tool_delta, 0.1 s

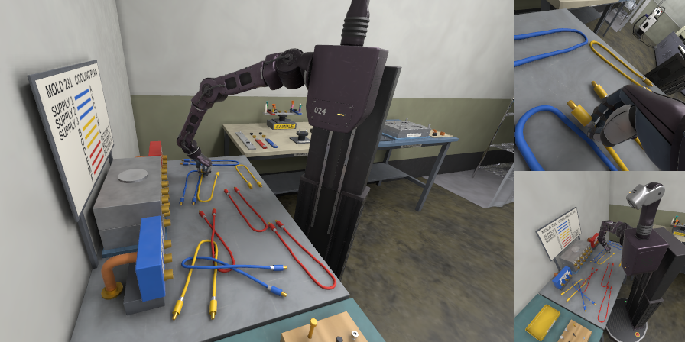R -224 546 1045, -15 99 3, 95 13 28, 5, tips 12 26 105, 20 45 104, 4 43 106, -8 34 50, -18 34 45. Base. Camera 572, 3 44 90, 100 -7 0

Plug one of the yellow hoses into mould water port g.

R488475483504495469495t504527489i498493497m500487493r500500499l500500498 B500500500
